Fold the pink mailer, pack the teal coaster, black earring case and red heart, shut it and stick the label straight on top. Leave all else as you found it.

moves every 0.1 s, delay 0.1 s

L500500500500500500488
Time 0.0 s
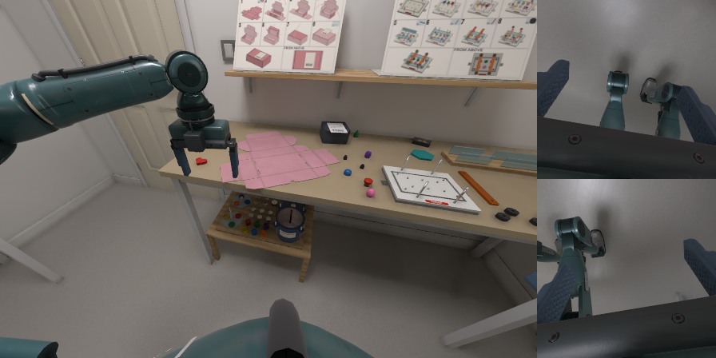C538 R604568274500600500600500494110e627519202 L465567337501600501600500494110e401524298

L501502500501499499500
L503506501503496499475
L504508501504495498500
L504509502504495498480
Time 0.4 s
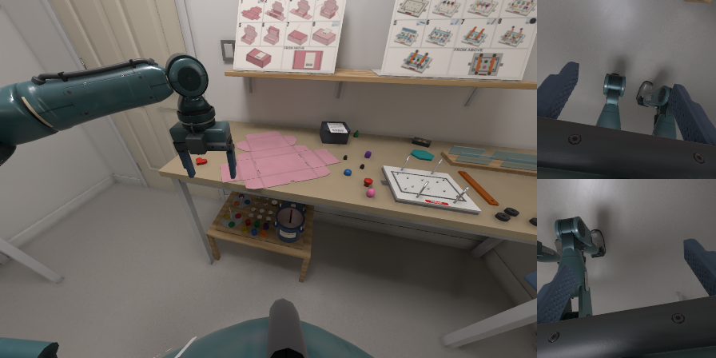C538 R604568274500600500600500494110e627519202 L465569338502600504600499497088e400525298

L504509502504494498500
L504508501505494498484
L505511502506493497500
L507515503508490496500
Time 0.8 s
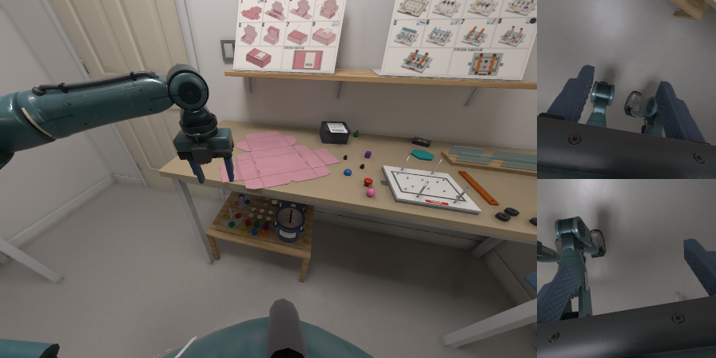C538 R604568274500600500600500494110e627519202 L467573338504599511600495506060e399527297

L506513502506491496500
L503506500503496498500
hold
hold
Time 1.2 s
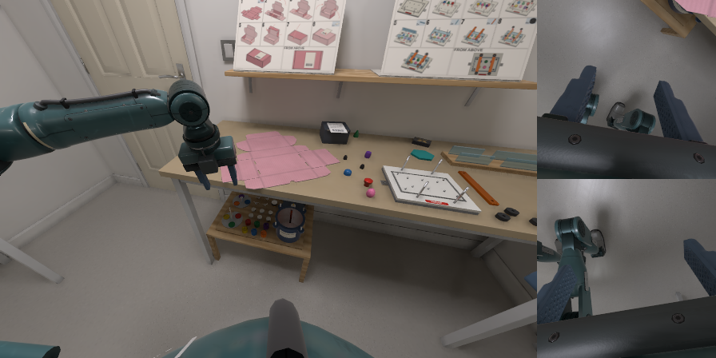C538 R604568274500600500600500494110e627519202 L469577339507598518598490515060e397529297

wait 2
R500501503501500501500
R499503507501500503500e504507505
R497504511502501505500e507513509
R496505516503501506500e509517512
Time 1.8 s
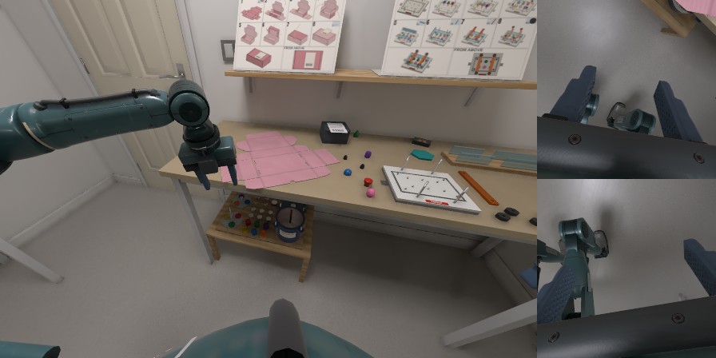C538 R604569276497600501600503494110e628520203 L469577339507598518598490515060e397529297

R495507521504501507500e510520516
R493508526504501508500e511523520
R490509530504500510500e511526524
R486509533504500510500e510527530
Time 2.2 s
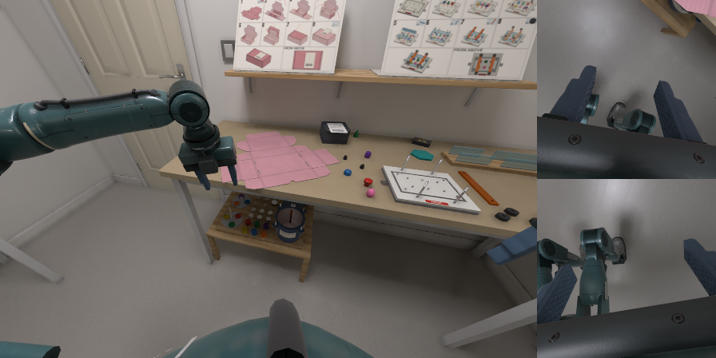C538 R601572286485599507599515493110e632529210 L469577339507598518598490515060e397529297

R483509537503499509500e508524536
R478508540502498509500e505522542
R474507542502498509500e502521546
R471505544502497507500e498516549 Le501499500
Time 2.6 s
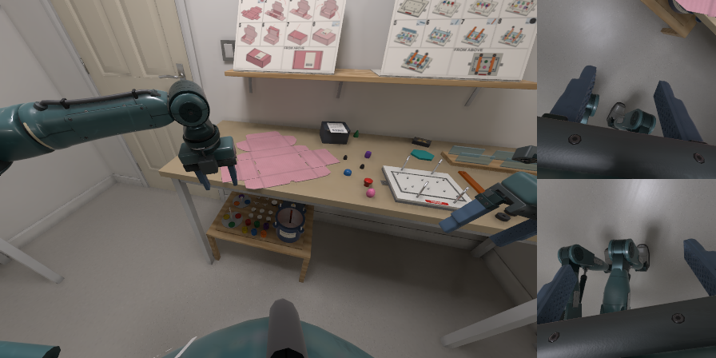C538 R591576305469595510595532496110e635542231 L469577339507598518598490515060e397529297

R467504544501496505500e495510552
R463501543501496502500e490505554
R461500541501496500500e485500555
R460498539501495499500e482494552
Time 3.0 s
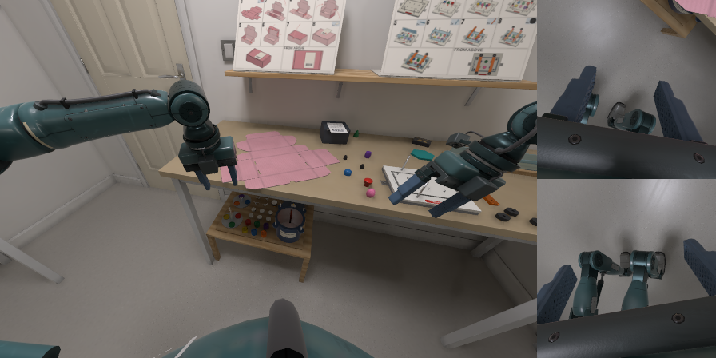C538 R575576323464593509593536502110e631545255 L469577339507598518598490515060e397529297

R460496536501496497500e479489549
R461495533502496495500e476485544 Le500500500
R464494530503496493500e473482541
R467493526503497492500e472480536
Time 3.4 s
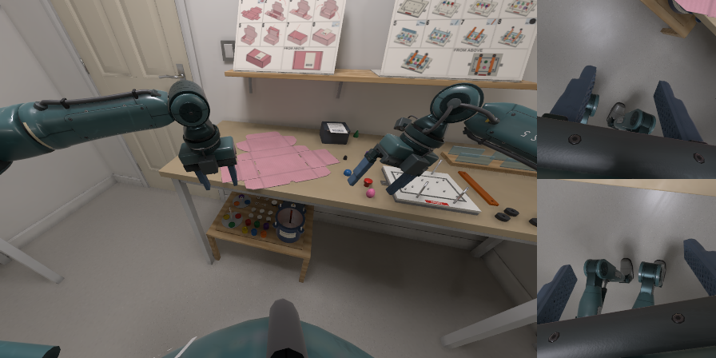C538 R560575336469595508595530509110e623541271 L469577339507598518598490515060e397529297

R470493522503498492500e474478528
R474493519504498493500e475478523
R478492517504499493500e477482519
R483493514504499493500e480485515
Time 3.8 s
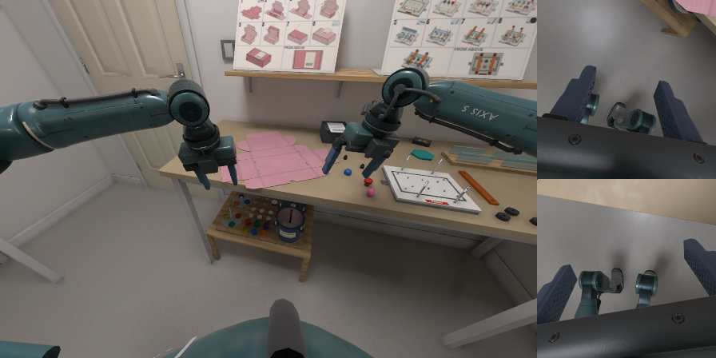C538 R546571346481598512598517513110e608530286 L469577339507598518598490515060e397529297

R487495511503499494500e483487511
R490496508502500496500e488490507
R494496505502500498500e493494504
Re498498501
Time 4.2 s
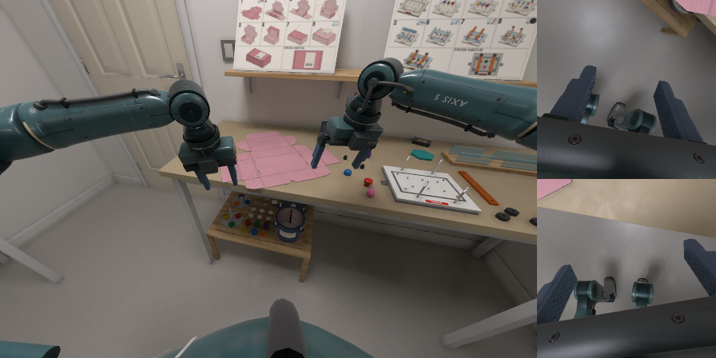C538 R542570350488598516598510514110e603525290 L469577339507598518598490514060e397529297

R499500500
hold
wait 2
B503499501
B512495504
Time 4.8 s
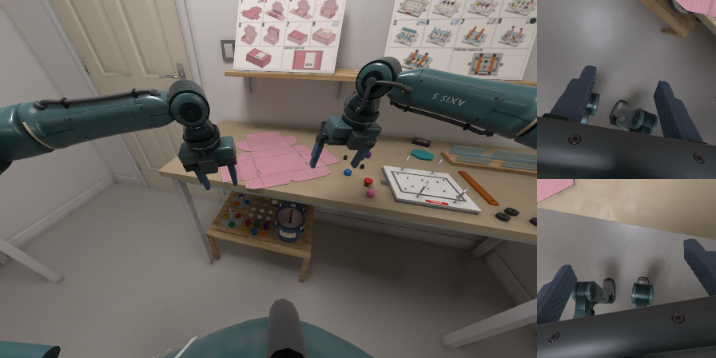C538 R541569350488598516598510515110e602525290 L469577339507598518598490514060e397529297

B524491508
L501501502 B536487512
B546484515
B553481518
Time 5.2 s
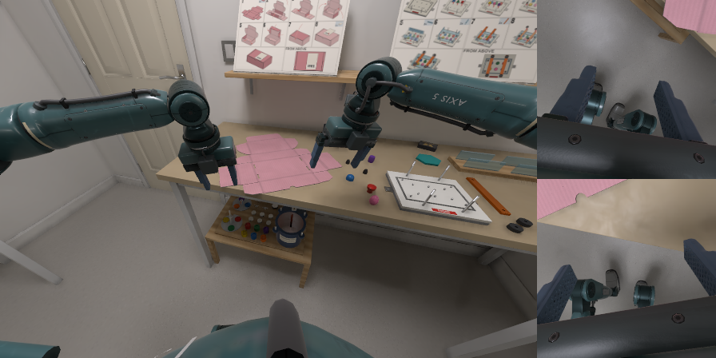C538 R541569350488598516598510515110e603525290 L469577339507598519598490515060e397529297

B557479519
B559478520
B559479520
B555480519
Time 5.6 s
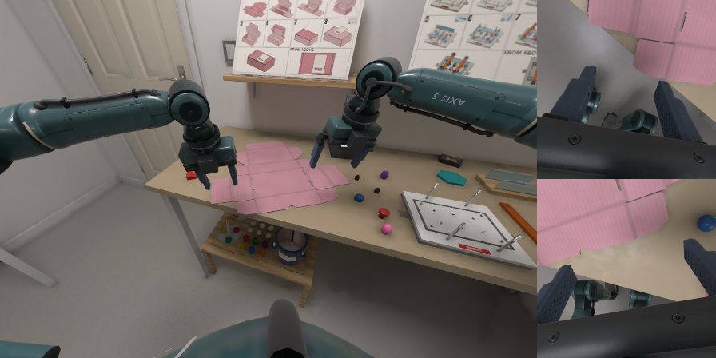C538 R541569350488598516598510515110e602525290 L469577339507598519598490514060e397529297

R500500500 B549482517
B541485514
B532489511
B521493507
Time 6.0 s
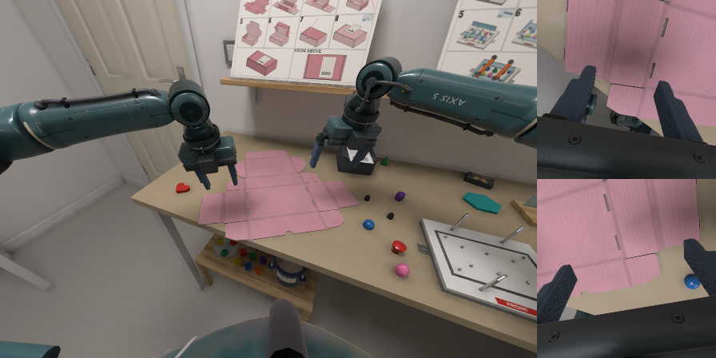C538 R541570350488598516598510515110e603525291 L469577339507598518598490515060e398529298

B509497503
hold
hold
R501503501500500500488 B501500500
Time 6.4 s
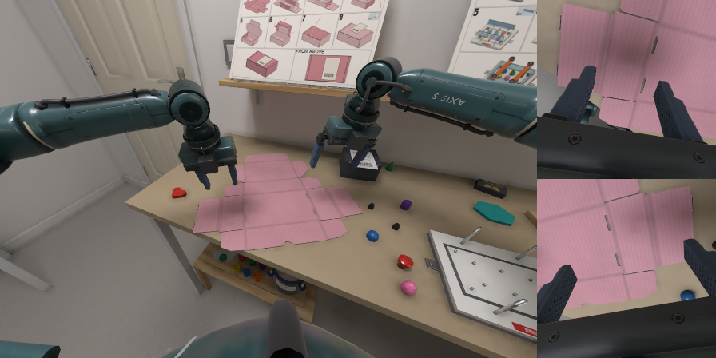C538 R541569350488598516598510515110e603525290 L469577339507598518598490515060e397529297

R502506502500500500475
R501507502
R501506501500500500477
R501506501
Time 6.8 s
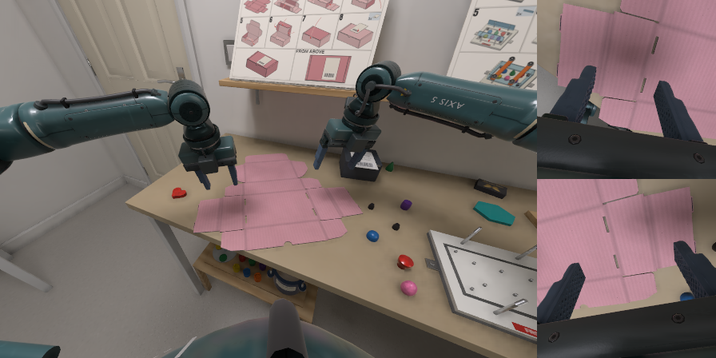C538 R542571350488598516598510515087e603526290 L469577339507598518598490514060e397529297

R502507502500501500482
R502510502
R503512502
R502508502
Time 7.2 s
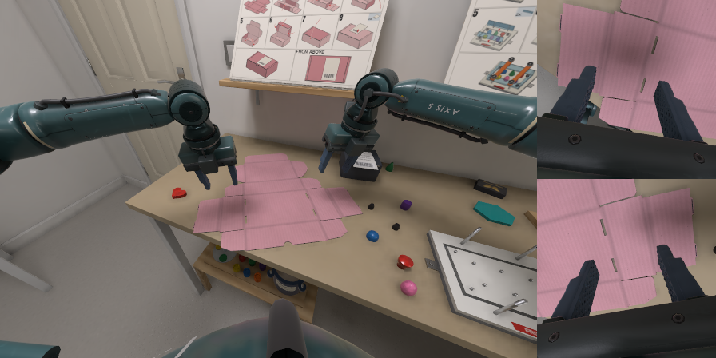C538 R543575351488598516599510514060e603528290 L469577339507598518598490514060e397529297

hold
hold
R500500500
R499503503 L500503503
R496516516502500500500 L499516518502500500500
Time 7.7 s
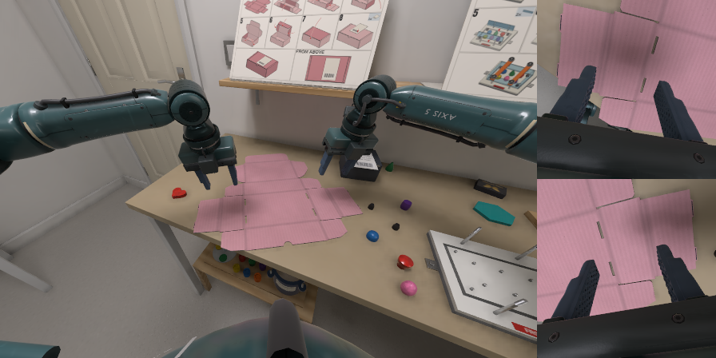C538 R543577352488598516599510514060e603529290 L469577339507598518598490514060e397529297

R492531530504500500500 L499530535504500501500
R491538536505500500500 L499537542505500501500
R491536534505500500500 L499536540505499501500
R493532527504500500500 L498531530504499500500
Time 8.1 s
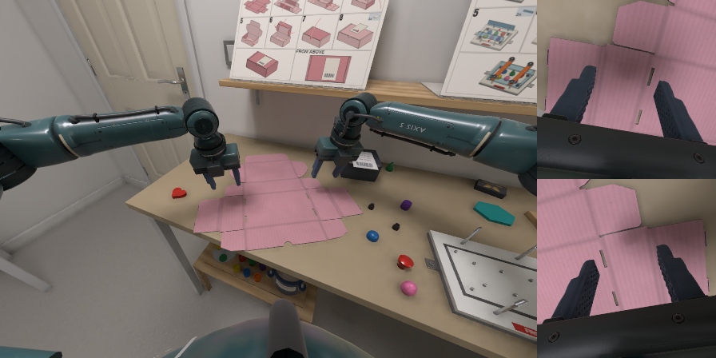C538 R540588362488597520599510514060e597534295 L469588351506597523599491514060e401534300

R495529519503500500500 L499528521503500500500e507511505
R498525509 L500524511e503508502
R499520503 L501520503e503506502
R500512501 L500512500e500504500
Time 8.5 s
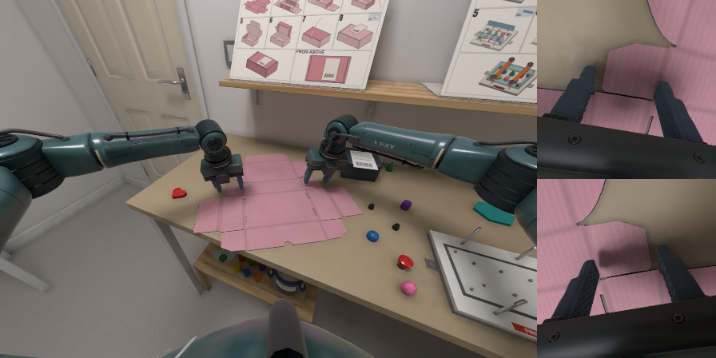C538 R537600371487596524598509515060e591541299 L468600361505596527599491514060e404539303

Le500501500
R500504500
hold
R499504500 L501504500
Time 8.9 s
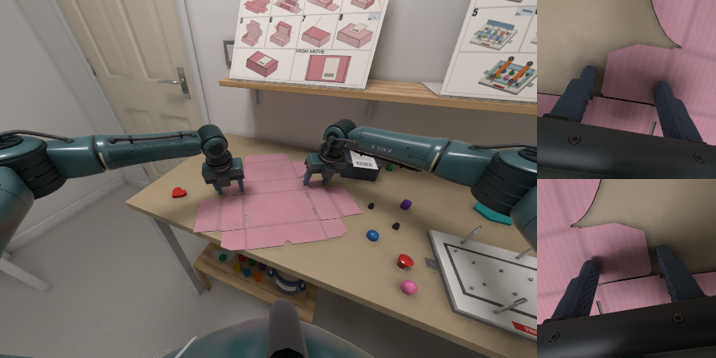C538 R538602371488596525599509515060e591542299 L469602362505596527599491514060e405540303

R494503499 L505504501
R490503499 L510503502
R489502499 L511502502
R492501499 L508501501
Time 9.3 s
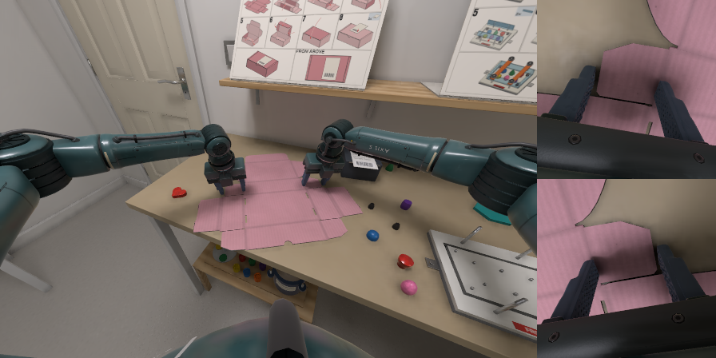C538 R536602371489596525599508514061e590542299 L470602362504596527599492515061e406540304

R494496499 L505497501
R494491499500499503500 L506492501
R494487499500499506500 L506487500501500494500
R494486498499500509500 L506485499502501491500
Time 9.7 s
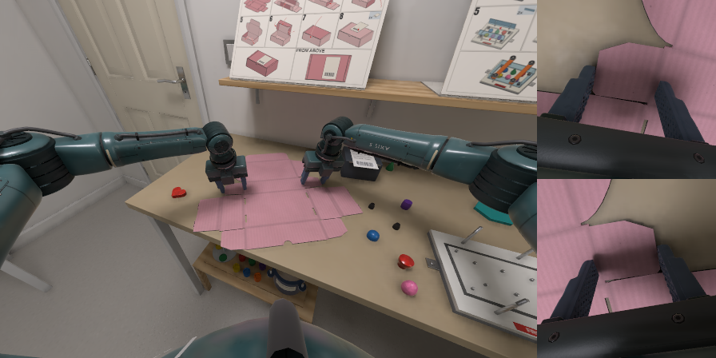C538 R535599371486596525598510514062e591541299 L471599362506596527598490515062e406539304

R491485498498500513500 L507484500502501487500
R489484498498499516500 L509483501502500484500
R486484498498499518500e510504495 L513483501503500482500
R483486497497499518490e507504496 L516485501503501482490
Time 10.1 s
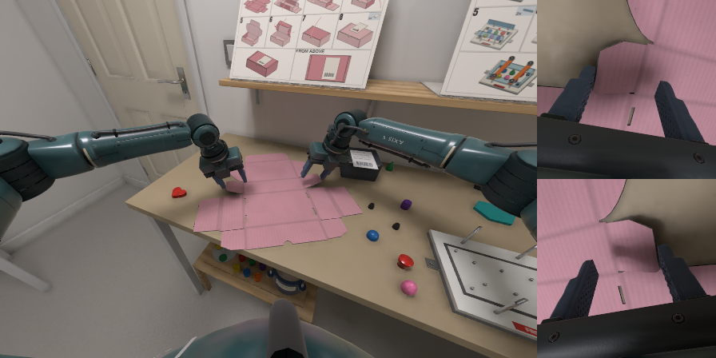C538 R534593371471593523596526514062e594541298 L472593362521593530595474515062e401540301

R480491497498499515500 L519489501502501485500
R477498497498499511486 L521496502500501489480
R475506497 L524505502
R474514497498499503496 L524513502499501497496
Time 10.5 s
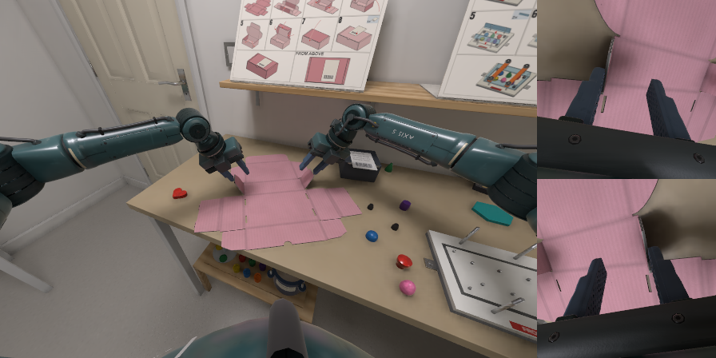C538 R528586370456587522590542513042e596542297 L478586364536587533590458513042e398541300

R475519497 L524519503
R477524497 L523524503
R481530498 L519529502
R480518499 L519518503
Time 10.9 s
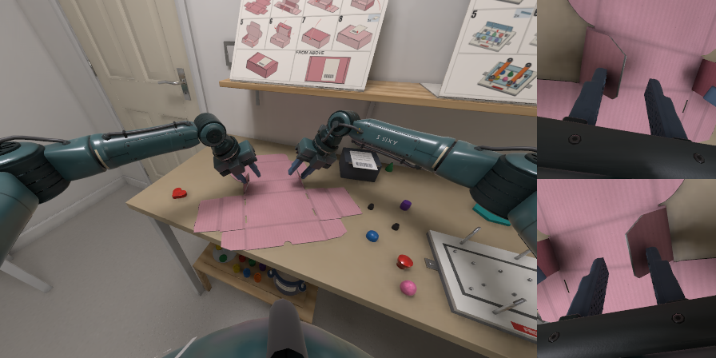C538 R517593367455587520589543513040e591544298 L488592364537587531589457513040e406543303

R486515497 L514515501
R490518499 L510519501
R495513500 L506514501
L501503500
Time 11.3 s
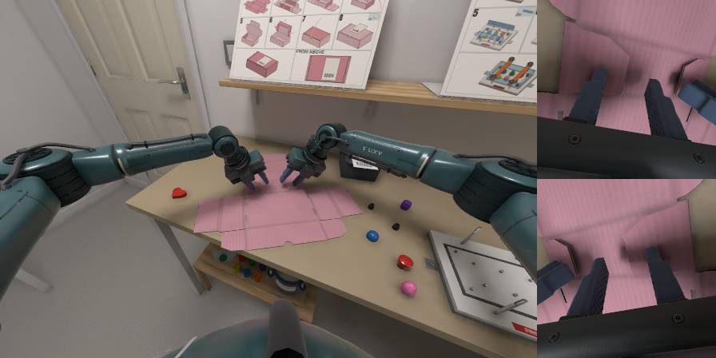C538 R513598367455587520589543513040e588547300 L493598365538587532589457513040e409546305

R502494500 L498493500e497492499
R507482500499500500504 L493481499499500500504
R515475502500500497500 L485475498500499503500
R522479500500499493510 L478479494499500507509
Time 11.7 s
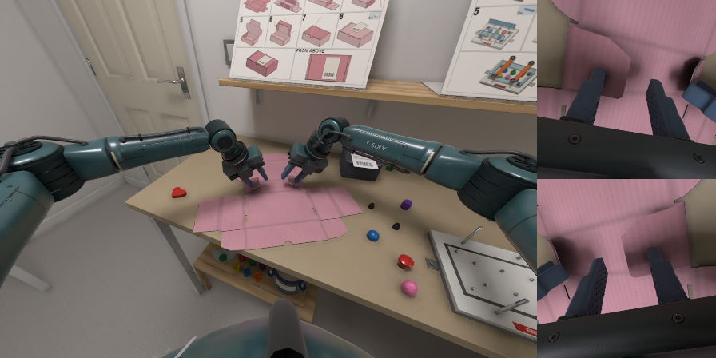C538 R515593367456587520590543513044e589546300 L491593365537587532590457513044e408543305

R532491485497498488500 L473492477493502511500
R539501468493497485505 L470501459489503513504
R537505457492498485500e524486486 L476506448488503512500
R530508451492498486500e524486484 L484509444489502511503
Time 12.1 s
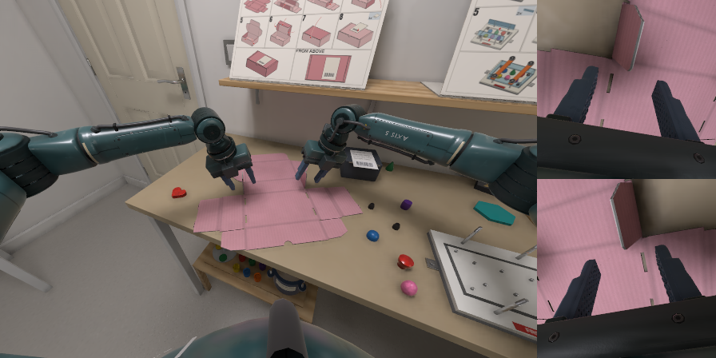C538 R530590359472595514595526514057e595539297 L479590352523595521595474514056e403538302

R525510448493498488500 L490510443490502510500
R522512447493499490500 L493512444490501509500e494497496
R518517452493499493500 L495517449491501505500
R515523460494499496503 L496523457493501502500
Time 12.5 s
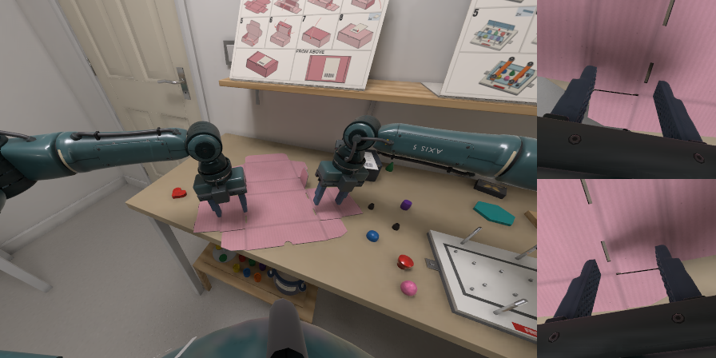C538 R541595337488599504598511514057e606536289 L475595328511599507598489515059e399537299

R509524476496500498500 L498523474
R502518490 L500518490
R500510498 L500510498499500500500
R499504500499499500500 L500504499
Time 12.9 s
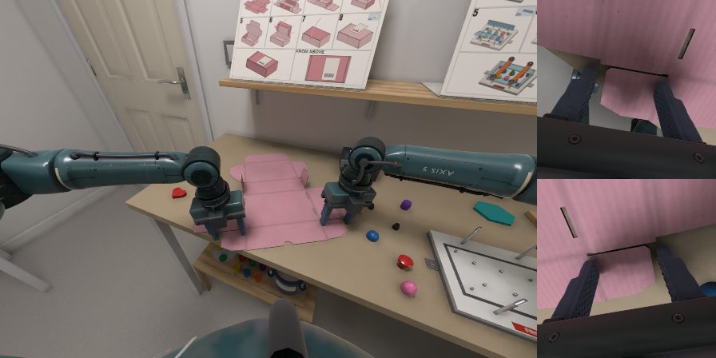C538 R544603328491600500599509514060e610539286 L475603319510599502598490514059e397541298

hold
hold
R500504500
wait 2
R494504499 L506504500
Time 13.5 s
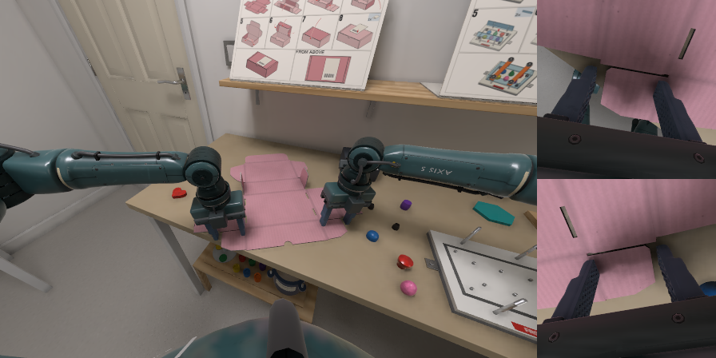C538 R544603328492600499599508515060e610539286 L475603319509600502599491514059e397540298

R489504498 L511504501
R488503498 L512503501
R491502499 L509501501
R492497499 L506497501
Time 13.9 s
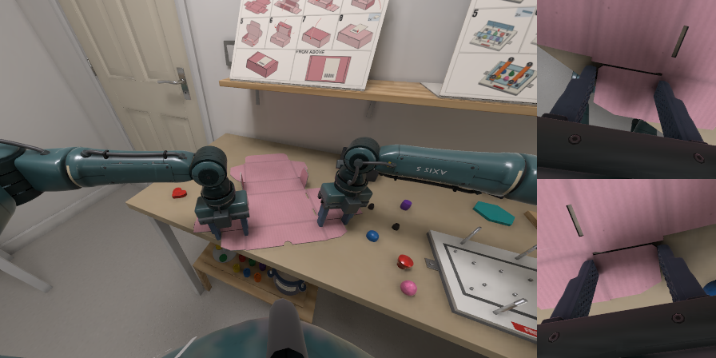C538 R542603328493600499599507515062e609539287 L477603319507600502599492515061e400540300

R492492499500500503500 L506492501
R493488499500500506500 L506487501501500494500
R493486499499500510500 L507485501502500490500
R491485499498499514500 L509484501502500486500
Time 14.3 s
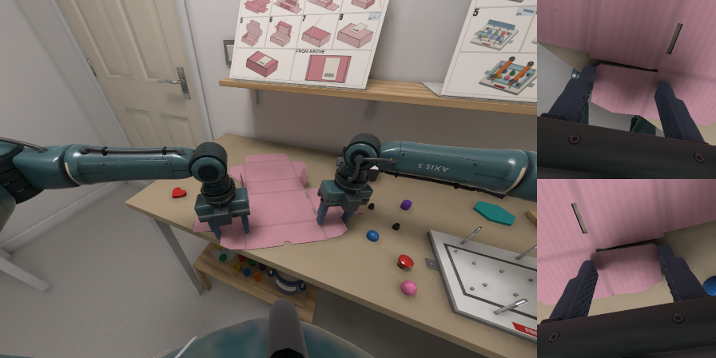C538 R542600328490599499598510514063e610538286 L477599319511599502598489515062e398539298

R489484499498499517500 L511483502502500483500e482500486
R485484498498500519500 L514483502503501481500
R482486498498500519489 L517485502503501481490
R479492497498499515500 L520491503502500485500
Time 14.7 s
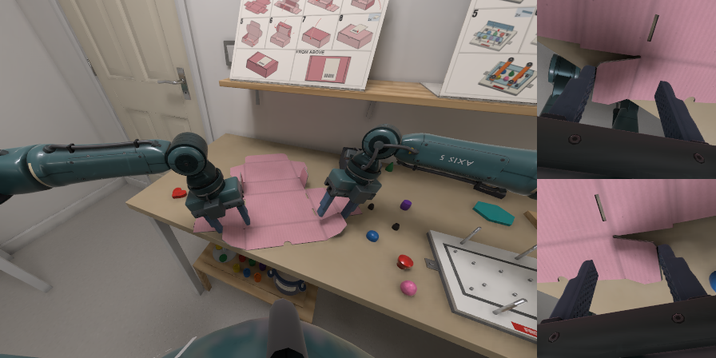C538 R540593328472596497595528513063e614539282 L479593320528596505595471514062e392539294

R477498497498499512483 L522497503501500489480
R475507497 L524505503500501492500
R475515497498499505496e493506508 L525513504499501495496
R475520497e490504510 L525519504
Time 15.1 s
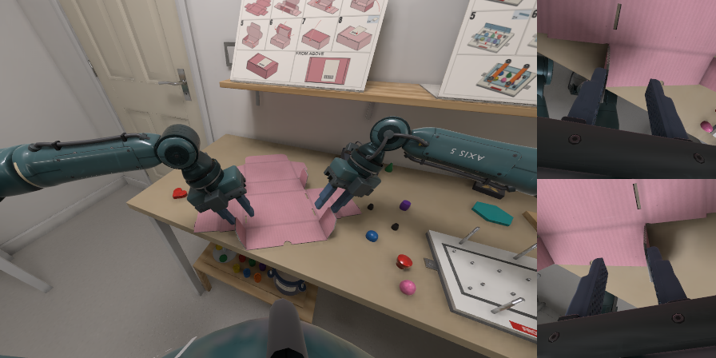C538 R532586327459591495590542513038e613540284 L487586321542590507590457513039e393540296

R477524498 L523523504499500499500
R481529498 L520529503
R480515499 L520516504
R485516497 L514516501
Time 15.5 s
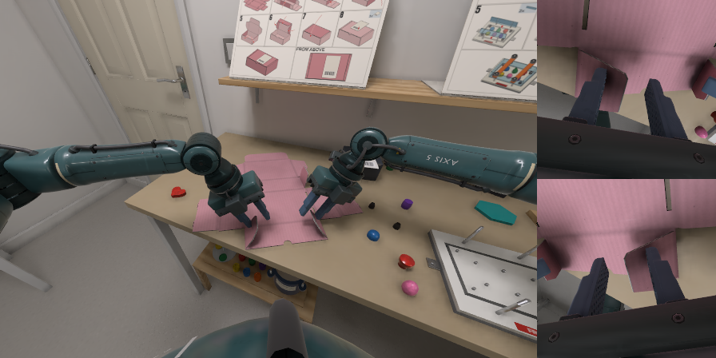C538 R523592325457590493589543513040e609541286 L495592321543590506589457513040e399542299

R490519499 L510518502e508504505
R495513500 L505513501
R498505500 L501504500
R502495500500500500500 L498494500
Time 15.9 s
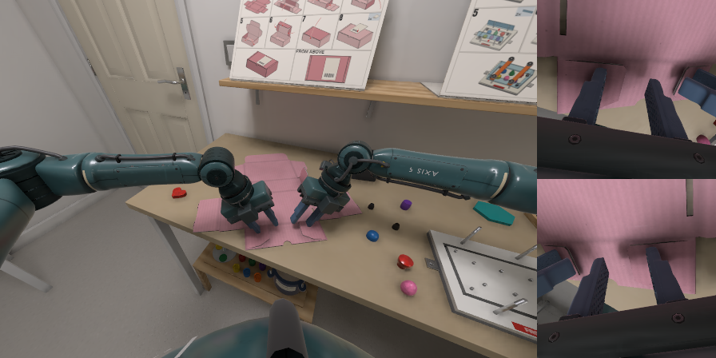C538 R519599325457590494589544513040e607544289 L499599323543590507589457513041e402545302

R507483501500500500504 L493482499500500500504
R515476502501500497500 L485476498500500503500
R522479505501500493510 L478480499499500507508
R529490519501500488500 L467491510498500512500
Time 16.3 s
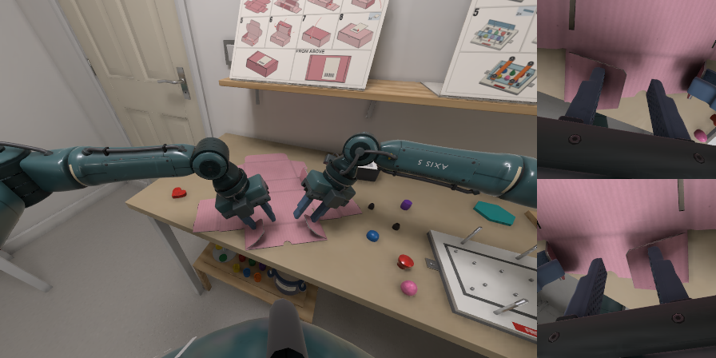C538 R523593325459591495590541514044e609541287 L496592322541591507590458513044e400542300

R536500533501500485504 L457500522498500515504
R541506536501500486500 L450505525497500514500
R544507534502500488505 L449507522498500512504e486494489
R544508531502500489500 L449508518499500510500
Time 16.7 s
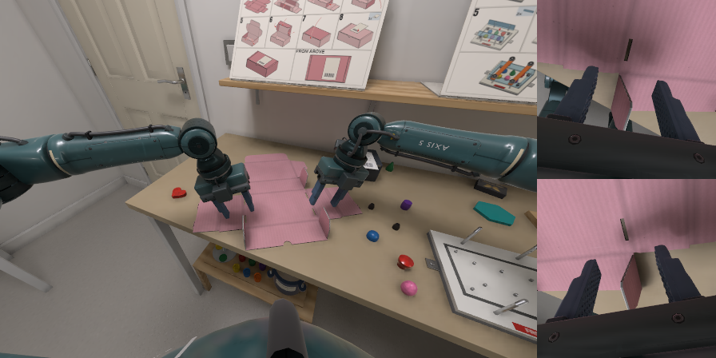C538 R537591337477597496596523514056e607537289 L478591329523597503596477514056e396538297

R543510529502500491510 L452510516499500509511
R535517522501500493500e498502502 L461518512499500507500
R526524513e499505502 L472524507499500504500
R513523506 L485523503500500502500
